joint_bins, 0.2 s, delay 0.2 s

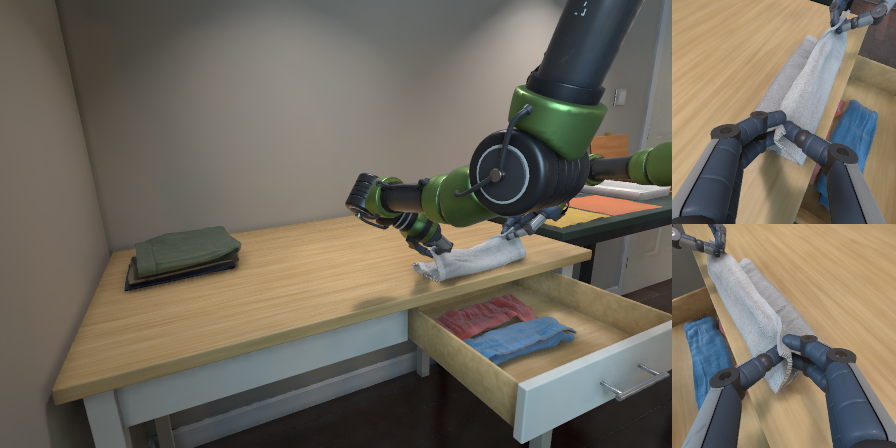R joints 12 16 66 51 -113 2, 555 -138 884, 34 66 -66, 90 -44 2, 0, tips 0 -6 143, 12 7 145, -12 8 145. L joints 8 13 70 52 -111 6, 546 102 887, 34 -67 -66, -90 -44 -2, 0, tips 0 5 142, 12 -6 144, -12 -7 145. Torso joints 733. Base. Camera -130 625 1184, 89 -37 -26, -39 -92 -5

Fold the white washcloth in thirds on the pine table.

128 134 115 140 132 150 0 128 128 128 128 128 128 128 128 128 129 133 116 140 132 149 0 128 128 128 128 128 128 128 128 128 128 128 128 128
